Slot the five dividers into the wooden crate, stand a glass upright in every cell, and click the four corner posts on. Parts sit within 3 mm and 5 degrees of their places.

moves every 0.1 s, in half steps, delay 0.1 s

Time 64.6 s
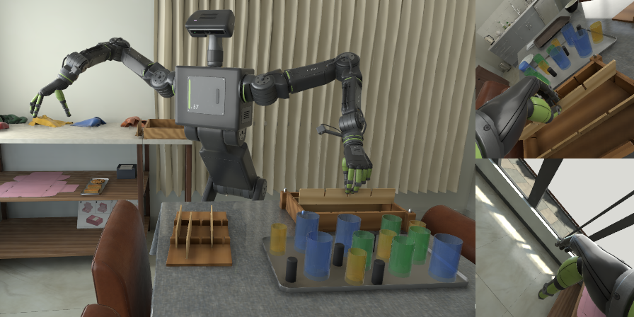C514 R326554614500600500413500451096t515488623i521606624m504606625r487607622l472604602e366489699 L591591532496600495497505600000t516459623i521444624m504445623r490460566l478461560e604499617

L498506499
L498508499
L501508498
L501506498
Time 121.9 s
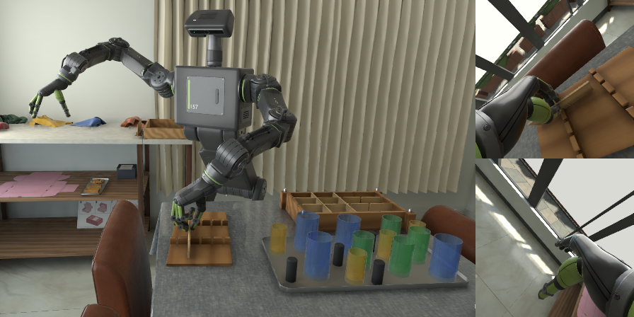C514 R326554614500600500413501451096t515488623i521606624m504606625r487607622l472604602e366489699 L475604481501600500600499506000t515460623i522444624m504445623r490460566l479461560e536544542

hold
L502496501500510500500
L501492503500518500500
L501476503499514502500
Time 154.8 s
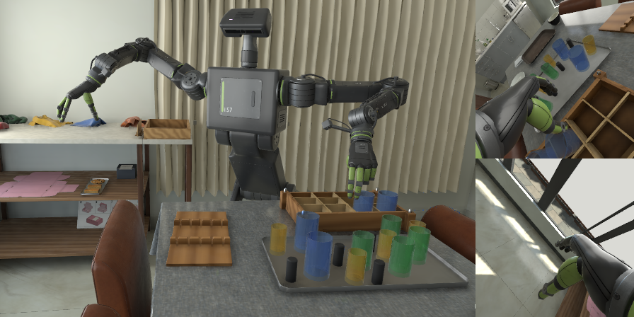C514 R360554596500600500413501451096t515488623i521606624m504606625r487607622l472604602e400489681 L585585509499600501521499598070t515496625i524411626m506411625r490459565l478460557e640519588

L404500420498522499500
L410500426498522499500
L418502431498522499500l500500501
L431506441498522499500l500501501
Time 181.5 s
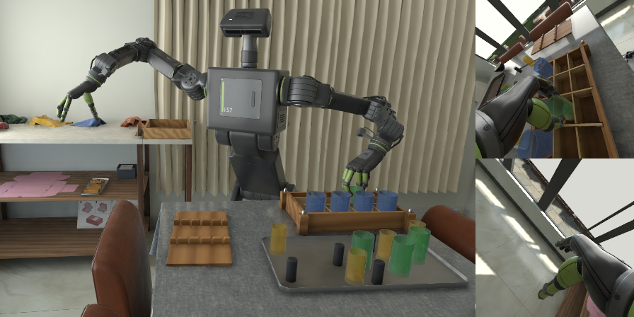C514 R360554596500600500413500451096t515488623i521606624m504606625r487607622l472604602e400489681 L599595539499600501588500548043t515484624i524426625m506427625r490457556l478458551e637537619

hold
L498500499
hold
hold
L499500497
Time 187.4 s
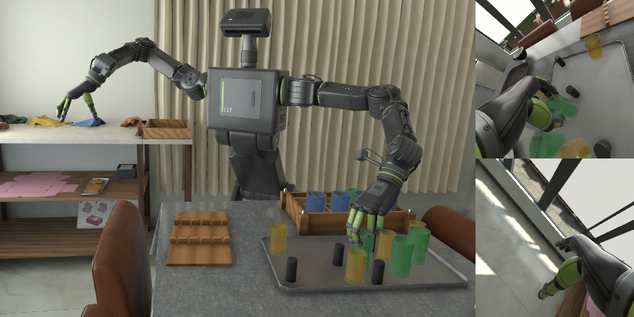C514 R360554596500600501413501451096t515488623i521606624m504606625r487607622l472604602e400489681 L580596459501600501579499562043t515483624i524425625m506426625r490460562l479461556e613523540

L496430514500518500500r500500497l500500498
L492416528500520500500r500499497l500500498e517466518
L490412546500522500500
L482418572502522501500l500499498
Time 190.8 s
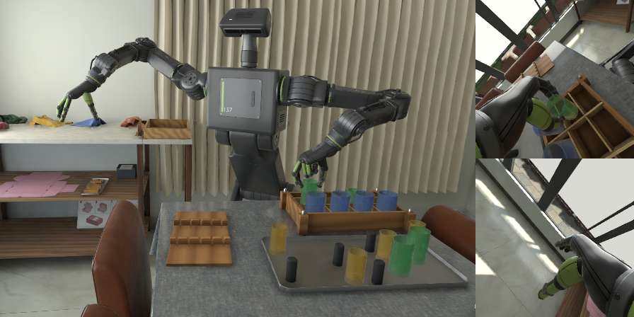C514 R360554596500600500413500451096t515488623i521606624m504606625r487607622l472604602e400489681 L561589534500600502600500499043t515484624i524425625m506426625r490458556l478459551e638528580

L500528500
L500518500
L501508498500500500500
L500504500
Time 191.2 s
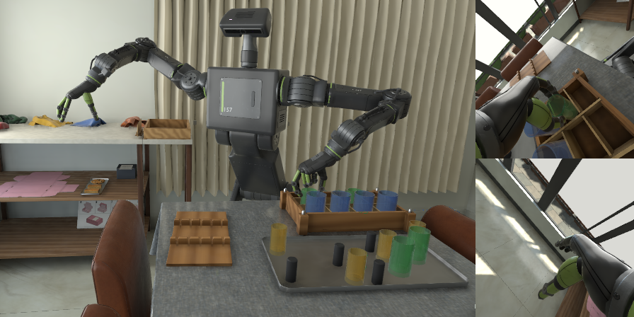C514 R360554596500600500413500451096t515488623i521606624m504606625r487607622l472604602e400489681 L561596534500600502600500499043t515484624i524425625m506426625r490458556l478459551e637527578

hold
Le501494498
hold
hold
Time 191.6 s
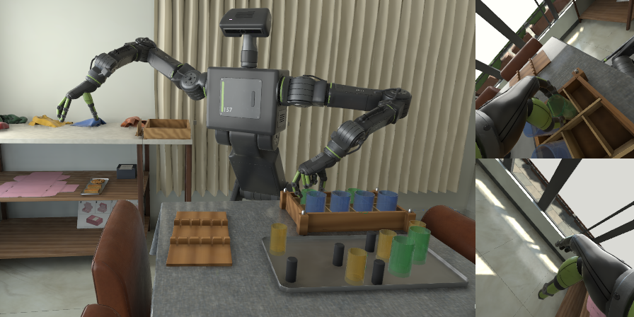C514 R360554596500600500413500451096t515488623i521606624m504606625r487607622l472604602e400489681 L561596534500600502600500499043t515484624i524425625m506426625r490458556l478459551e637527577

hold
Lt500491498i500505499m500504499
Lt499500500i500501500m500501500
L500498500t500502500i500498500m500498500
L500496500t500503500i500496500m500496500
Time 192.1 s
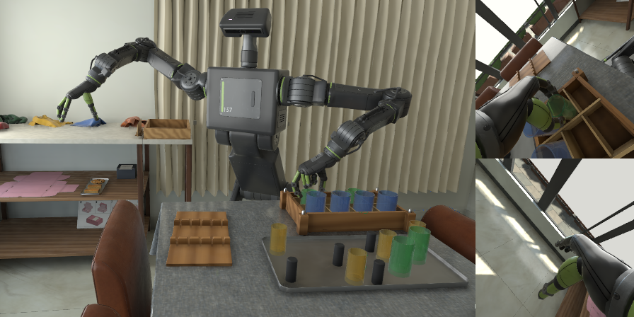C514 R360554596500600500413501451096t515488623i521606624m504606625r487607622l472604602e400489681 L561596534500600502600500499045t514485624i524425625m506426625r490458556l478459551e637526577

L500482500t501508500i500490500m500490500r500501502l500501501
L501466498500498500500t501507500i500492500m500491500r500503503l500502505
L508454491500490500500t501503500r500501506
L520450477500480500500r500500504
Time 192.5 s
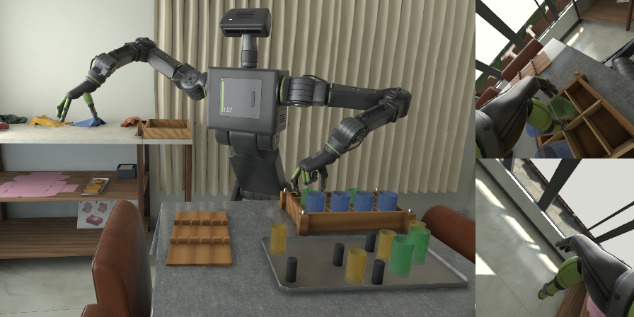C514 R360554596500600500413501451096t515488623i521606624m504606625r487607622l472604602e400489681 L561593534500600502600500499061t515492624i524416625m506416625r490459558l478460553e638527579

L539462454500474500500t500499500r500500503l501500502
L558480432500472500500r500500502l501500502
L572492418500472500500r500500502
L577496409500472500500r500500502l500500502
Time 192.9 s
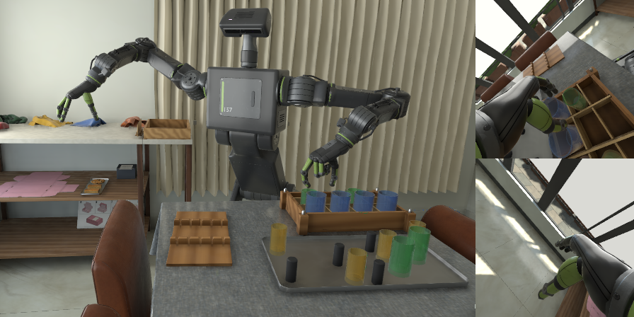C514 R360554596500600500413500451096t515488623i521606624m504606625r487607622l472604602e400489681 L569585525500600502599500517062t515492624i524415625m506415625r490460563l479461557e638528583

L580498409498472499500r500500502
L580500409498472499500r500500502l500500502
L580500409498472499500
L578500408499472497500
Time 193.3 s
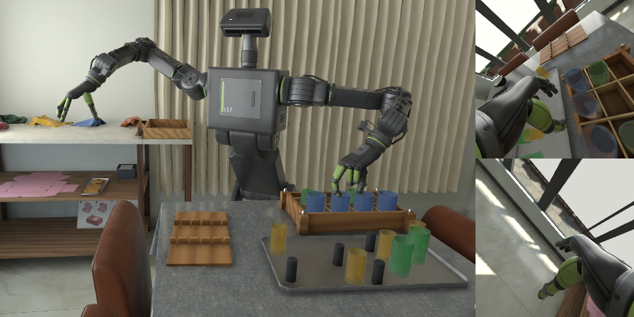C514 R360554596500600500413500451096t515488623i521606624m504606625r487607622l472604602e400489681 L586584505499600501593500537062t515492624i524415625m506415625r490460565l478461559e638526579

L578502408499472497500
L577504409498474499500
L572508418498472499500
L565510425498472499500
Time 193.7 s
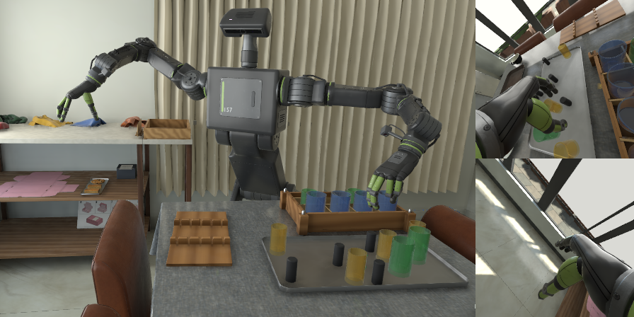C514 R360554596500600500413500451096t515488623i521606624m504606625r487607622l472604602e400489681 L604585486500600501583500555062t515492624i524415625m506415625r490460566l478461560e634523568

L554512437499472497500
L543514452498474496500
L529516466497480498500
Re500500500 L517518480498486499500e489496484
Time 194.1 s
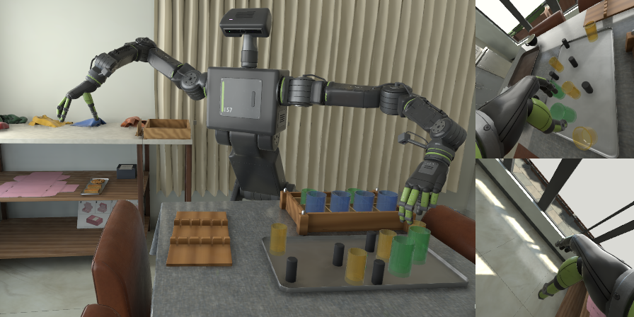C514 R360554596500600500413500451096t515488623i521606624m504606625r487607622l472604602e400489681 L616588472500600501570499571062t515492624i524415625m506415625r490460566l478461560e629522559

L508512491
L502502497
hold
hold
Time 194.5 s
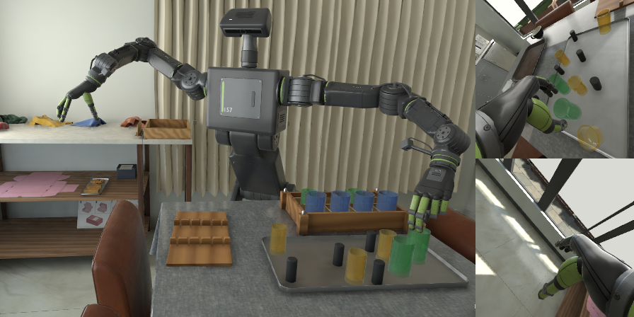C514 R360554596500600500413500451096t515488623i521606624m504606625r487607622l472604602e400489681 L619591469501600500566499576062t515492624i524415625m506415625r490460566l478461560e627522556

hold
L500512500
L500524500
L500528500
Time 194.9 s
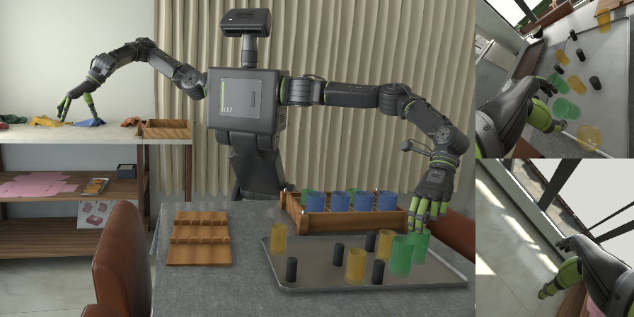C514 R360554596500600500413500451096t515488623i521606624m504606625r487607622l472604602e400489681 L619593469501600500566499575062t515492624i524415625m506415625r490460566l478461560e627522556

L498524499
L499518502
L499512502
hold
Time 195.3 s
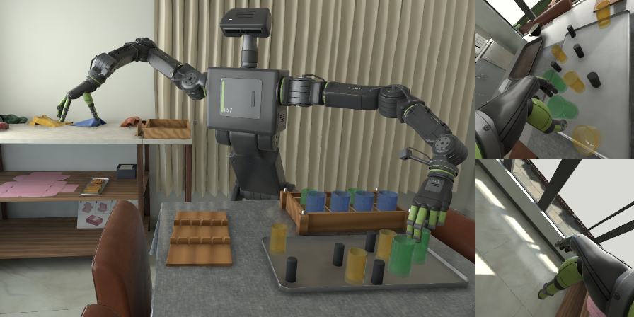C514 R360554596500600500413501451096t515488623i521606624m504606625r487607622l472604602e400489681 L619598469501600500566499575062t515492624i524415625m506415625r490460566l478461560e626523554

hold
L500498500
hold
Lt500495500i500505500m500505500
hold
Lt500495500i500505500m500505500
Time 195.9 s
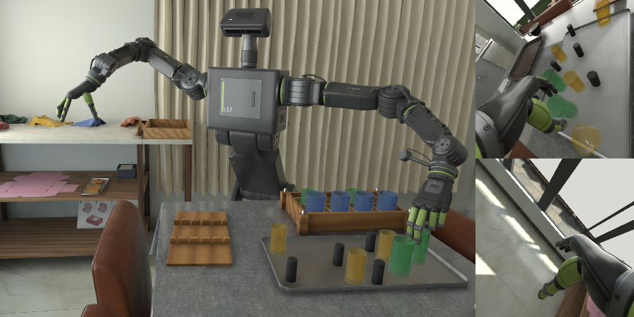C514 R360554596500600500413501451096t515488623i521606624m504606625r487607622l472604602e400489681 L619598469501600500566499575059t515490624i524416625m506416625r490460566l478461560e626523554

Lt500496500i500505500m500505500
Lt500496500i500505500m500505500
Lt500496500i500505500m500505500
Lt500501500i499500500m500505500
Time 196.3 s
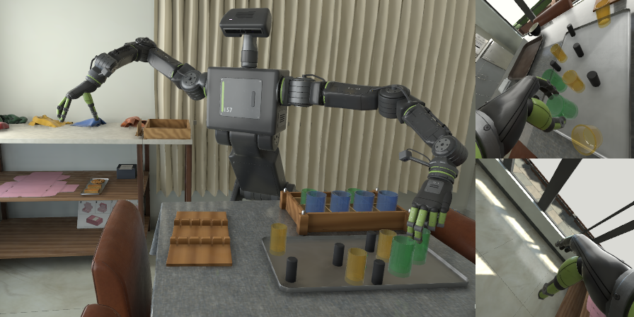C514 R360554596500600500413500451096t515488623i521606624m504606625r487607622l472604602e400489681 L619598469501600500566499575047t515485624i524423625m506423625r490460566l478461560e626523554

Lt499500500i499500500m501500500
Lt500493499i500503499m500502499r500500499l501500499
Lt501485498i500507499m500505498r500500497l501500497
L499496502t502481497i499509499m500508498
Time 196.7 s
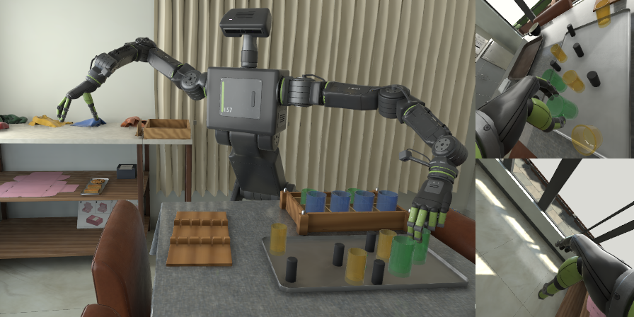C514 R360554596500600500413501451096t515488623i521606624m504606625r487607622l472604602e400489681 L619598469501600500566499575045t515484624i524424625m506425625r490460565l479461559e626523554

L499480502500508500500r500500497l501500497
L499458502500516500500i499510499m500509498r500500497l501500497
L498436506500530500500r500500497
L499422516500540500500t501482497r500500497l500500498
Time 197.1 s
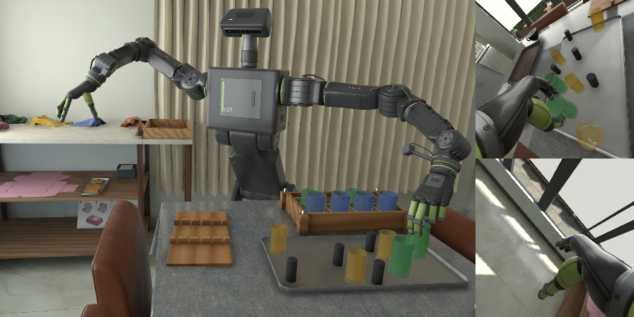C514 R360554596500600500413500451096t515488623i521606624m504606625r487607622l472604602e400489681 L619593469501600500572499570043t515483624i524425626m506426625r490460561l480461555e626523554

L499410535500546500500
L499406557500548500500r500499497l500499498
L499416587502548501500
L498432610502546501500
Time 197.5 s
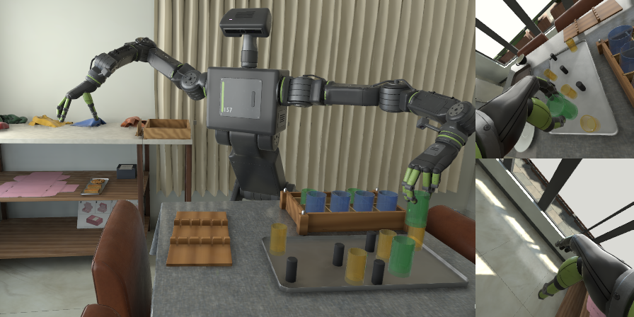C514 R360554596500600501413501451096t515488623i521606624m504606625r487607622l472604602e400489681 L618574478501600499591500542043t515483624i524425626m506426625r491459558l479460553e627520556

L498456625502546501500r499499499l500499499
L498474629502548501500
L497488631503548499500
L496494633503548499500r500499499l500499499e521540582
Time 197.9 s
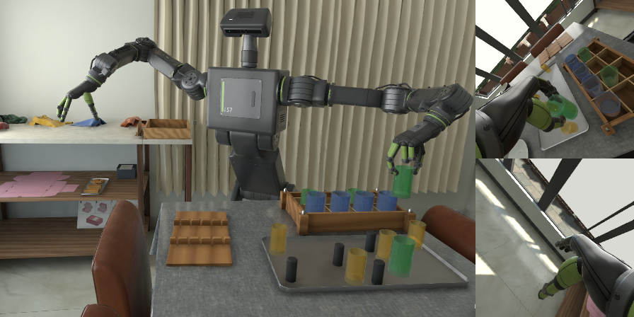C514 R360554596500600500413500451096t515488623i521606624m504606625r487607622l472604602e400489681 L618566505500600499600500508043t515483624i524425626m506426625r490459557l479459552e636524573

L496498633502548501500
L497502631502548501500e512522586
L497516617503548499500e509490582
L496532595504546500500e507470564
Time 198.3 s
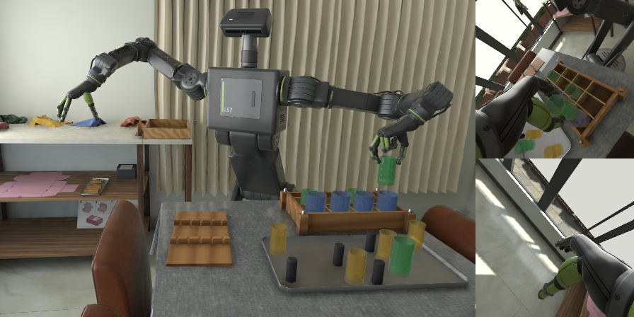C514 R360554596500600500413500451096t515488623i521606624m504606625r487607622l472604602e400489681 L617566532500600499596499473043t515483624i524425626m506426625r490458556l478458551e640531592

L496552554503538502500e504464531
L497564519502530501500e502472501
L499556502502518501500
L499540497
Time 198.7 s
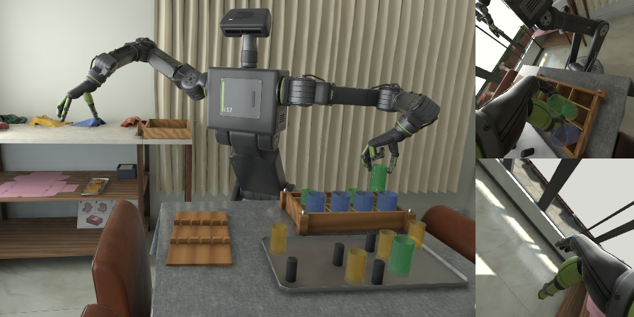C514 R360554597500600500413500451096t515488623i521606624m504606625r487607622l472604602e400489681 L617578543500600500586500449043t515483624i524425626m506426625r490458556l478458551e641525599

L500520500
L500506500
hold
hold
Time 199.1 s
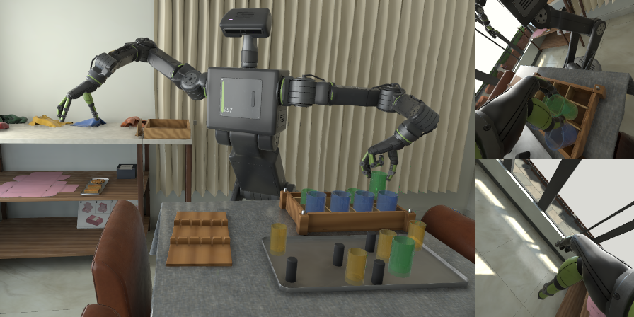C514 R360554596500600500413500451096t515488623i521606624m504606625r487607622l472604602e400489681 L617582543499600500586501448043t515483624i524425626m506426625r490458556l478458551e641525598

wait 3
L497500498
Lt502482497m499508498r500499500
hold
hold
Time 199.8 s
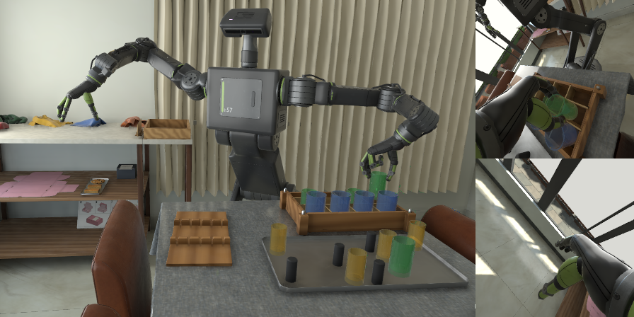C514 R360554596500600500413500451096t515488623i521606624m504606625r487607622l472604602e400489681 L617582542499600500586501449043t516483624i524425626m506426625r490457556l478458551e641525598

L502510497
L504522493503500499500
L503534495504500500500
L499542497
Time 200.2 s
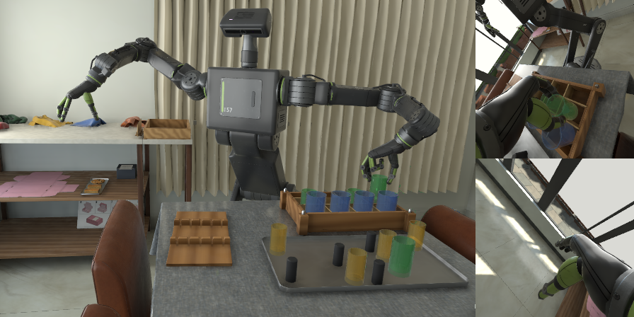C514 R360554596500600500413500451096t515488623i521606624m504606625r487607622l472604602e400489681 L618585542499600501586501449043t516483624i524425626m506426625r490457556l478458551e641525597

L498542499
L498536499
L498526499
L498516499
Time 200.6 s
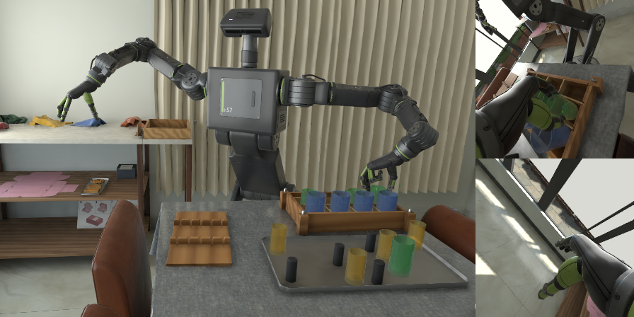C514 R360554596500600500413500451096t515488623i521606624m504606625r487607622l472604602e400489681 L618594542499600502586502449043t516483624i524425626m506426625r490457556l478458551e640524594

L498508499
L500502500
L500500500
hold
hold
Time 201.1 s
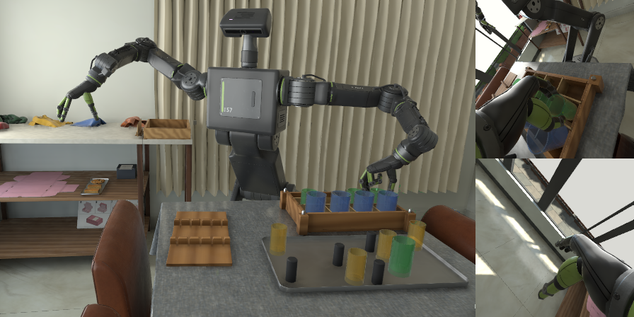C514 R360554596500600500413500451096t515488623i521606624m504606625r487607622l472604602e400489681 L618596542499600502586502449043t516483624i524425626m506426625r490457556l478458551e640524593

Lt500491499i499505499m500504499
L499498497t501500500i500501500m500501500
Lt500502500i500498500m500498500
L498494499t500504500i500496500m500496500
L498480499t500508500i500490500m500489500r500501502l500501501
L499464497500498500500t499506500m500491500r500500504l500502505
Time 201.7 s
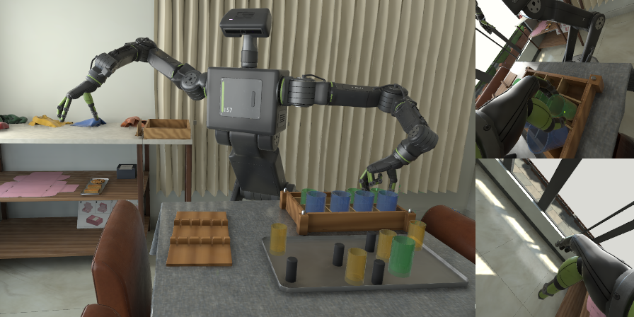C514 R360554596500600500413500451096t515488623i521606624m504606625r487607622l472604602e400489681 L618596542499600502586502449048t516486624i523423626m506424625r490457556l478458551e640524593

L498450489500484500500t499503500i500495500r500501503l500501504
L495446475500468500500i500499500r500503504l501502504e500508514
L488462440500460500500m501500500r500502504l501501504
L482484405500456500500r500502504l501500504
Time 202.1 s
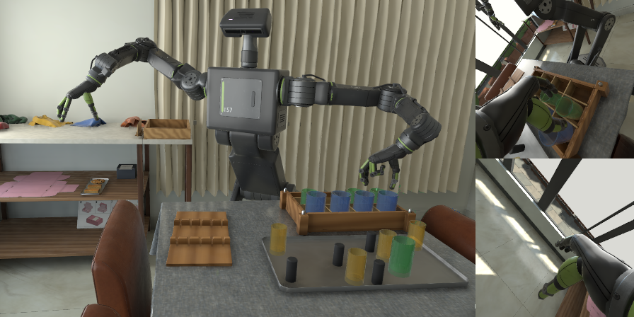C514 R360554596500600500413500451096t515488623i521606624m504606625r487607622l472604602e400489681 L617586539499600501591501459062t515492625i523415626m506415625r490459560l478460555e640525596

L477496383501456498500r500500502
L476498375499456497500i500501500r500500502
L476500375498454499500l500500501
L477500376498454499500r500500502
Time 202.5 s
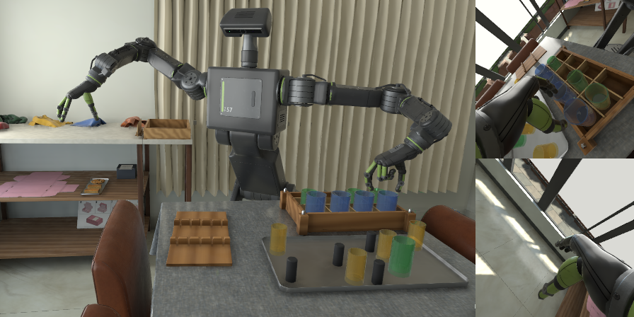C514 R360554596500600500413500451096t515488623i521606624m504606625r487607622l472604602e400488681 L613584516499600502600501491062t515492625i523415626m507415625r490460565l479461559e638524581

L477500376498454499500
L476500375498454499500
L476502375497454498500
L476504375497454498500
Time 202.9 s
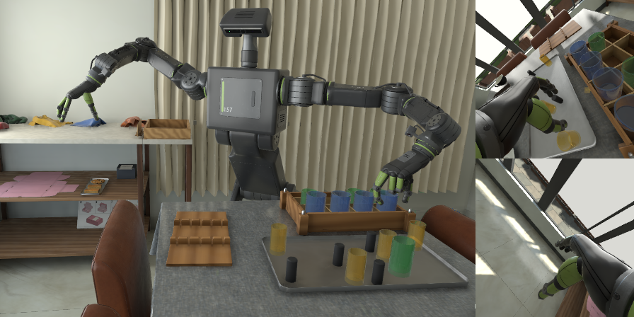C514 R360554596500600500413500451096t515488623i521606624m504606625r487607622l472604602e400488681 L609584490499600502597500525062t515492625i523415626m507415625r490460566l479461560e632523564

L479508384498456499500
L480510397498456499500e449500434
L484512414498454496500e458498451
L488514430498456496500e466500464
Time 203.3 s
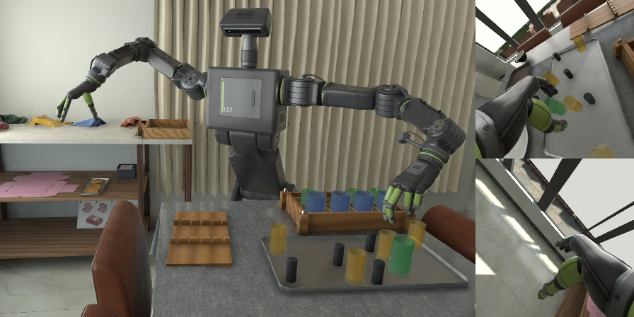C514 R360554596500600500413501451096t515488623i521606624m504606625r487607622l472604602e400488681 L604586465499600502583500555062t515492625i523415626m507415625r490460566l479461560e620523547

L491518454498466499500
L496518473498478499500
L500514488
L500504496498496499500
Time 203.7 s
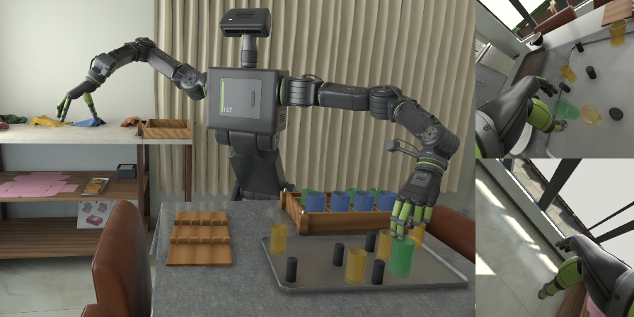C514 R360554596500600500413501451096t515488623i521606624m504606625r487607622l472604602e400489681 L602590454500600501567499575062t515492625i523415626m507415625r490460566l479461560e615524541

hold
hold
hold
L500500500
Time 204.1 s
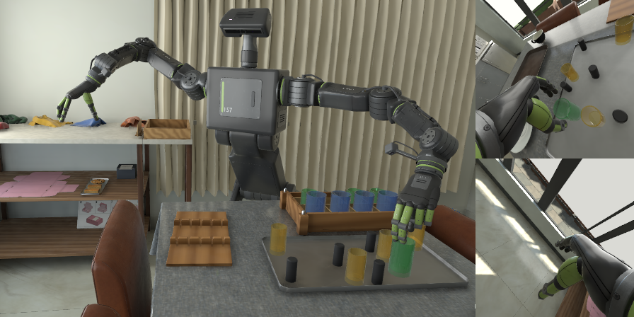C514 R360554596500600500413501451096t515488623i521606624m504606625r487607622l472604602e400489681 L602591453501600500565499576062t515492625i523415626m507415625r490460566l479461560e614524541

L500502500
L499510502
L501520503
L501526503
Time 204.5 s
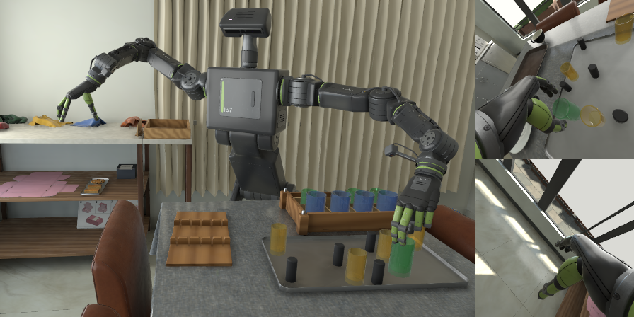C514 R360554596500600500413501451096t515488623i521606624m504606625r487607622l472604602e400489681 L602593453501600500565499576062t515492625i523415626m507415625r490460566l479461560e614525541

L499524502
L499518502
L499512502
L500504500
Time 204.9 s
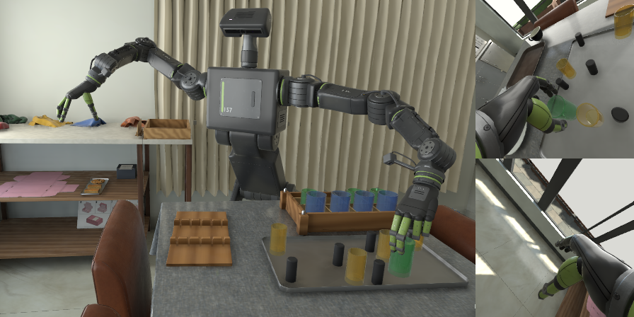C514 R360554596500600500413501451096t515488623i521606624m504606625r487607622l472604602e400489681 L602598453501600501565499576062t515492625i523415626m507415625r490460566l479461560e613527540

hold
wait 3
L501498503
L502498504
hold
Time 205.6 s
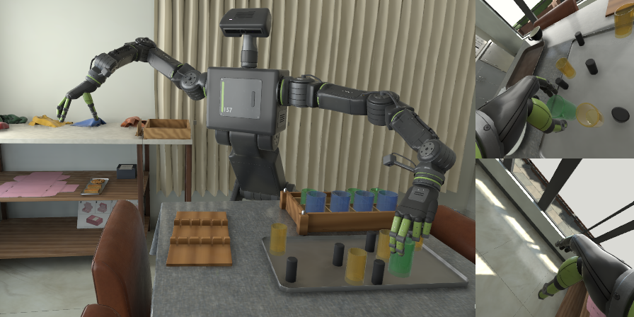C514 R360554596500600500413501451096t515488623i521606624m504606625r487607622l472604602e400489681 L602598453501600500565499576062t515492625i523415626m507415625r490460566l479461560e613528540

hold
hold
Lt500495500i500504500m500505500
hold
Li500504500m500505500
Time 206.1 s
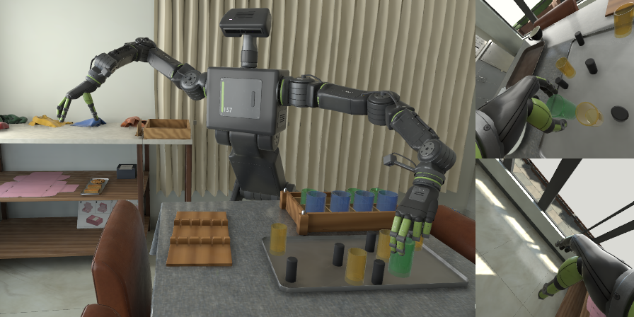C514 R360554596500600500413501451096t515488623i521606624m504606625r487607622l472604602e400489681 L603598453501600500565499576057t515489625i523418626m507418625r490460566l479461560e613528540

Lt500496500i500505500m500505500
Lt500496500i500505500m500505500
Lt500496500i500505500m500505500
Lt500501500i500506500m500505500
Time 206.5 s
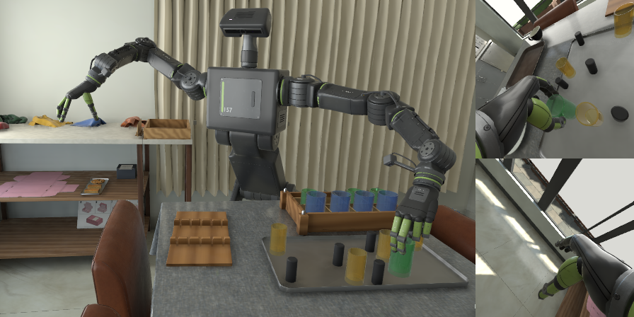C514 R360554596500600500413501451096t515488623i521606624m504606625r487607622l472604602e400489681 L603598453501600500565499576046t515485625i524424626m507424626r490460566l479461560e613528540

Lt500499500i500502500m500501500
Lt500491499i500503499m500502499r500499499l500500499
Lt501483497i500505498m500504498r500500497l500500497
Lt501481497i499508499m499507498l501500497
Li499509499m499508498r500500497
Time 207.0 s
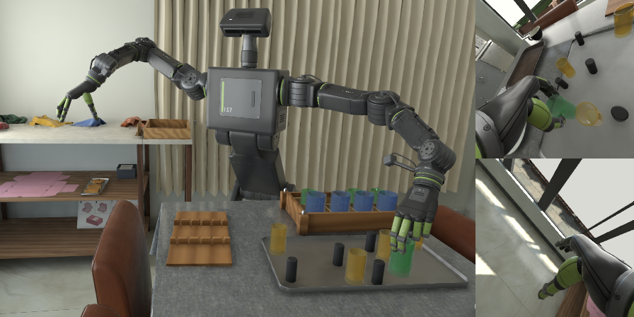C514 R360554596500600500413501451096t515488623i521606624m504606625r487607622l472604602e400489681 L603598453501600500565499576044t515483624i524425625m507425625r490460564l479461558e613528540

L499488502t501483497i499511498m500510497r500500497l501499498
L501472503t502483497m500510498r500500497l500500498
L501452503500508500500i499510498m500509498r500500497l500500498
L501434503500520500500t502482497r500500497l500500498
